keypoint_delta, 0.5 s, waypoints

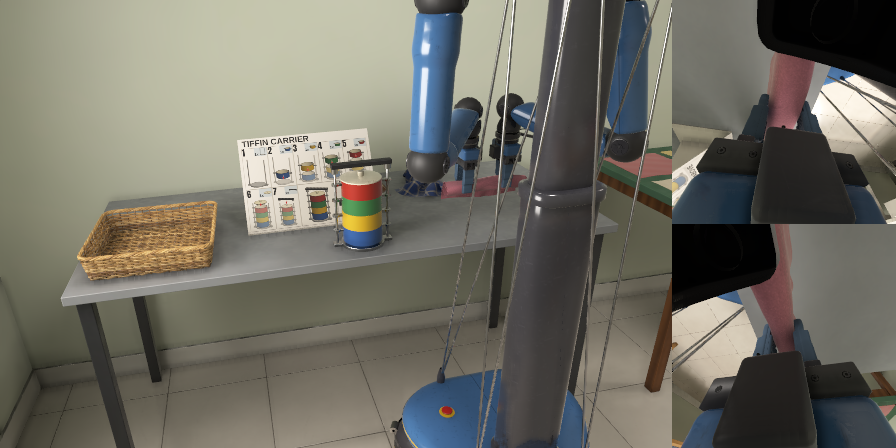R 478 573 1515, 0 100 0, -19 0 98, 28. L 353 573 1488, 0 100 0, 20 0 -98, 42. Base. Camera 715, -2 42 91, 100 4 0

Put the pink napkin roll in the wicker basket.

R501499499499501504500501495 L500500501499499501501500492 B483508500
